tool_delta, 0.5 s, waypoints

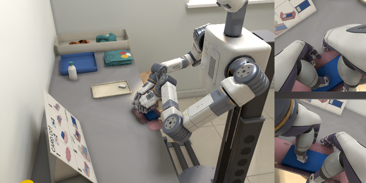R 31 877 1181, 6 92 -39, -93 -9 -35, 96, tips 15 -12 123, 21 106 124, 4 106 125, -12 107 122, -28 105 102. L 28 878 1143, -6 98 17, 94 0 33, 33, tips 16 -14 124, 15 -80 125, 6 -44 74, -10 -40 66, -22 -38 59. Base. Camera 917, -1 55 84, 100 2 0

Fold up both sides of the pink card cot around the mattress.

R498501503504498502500t500504501i500500500m500500500r500501500l500500500 L498500505500499500505t498504500i500500500m500500501r500500500l501500500 B500500500
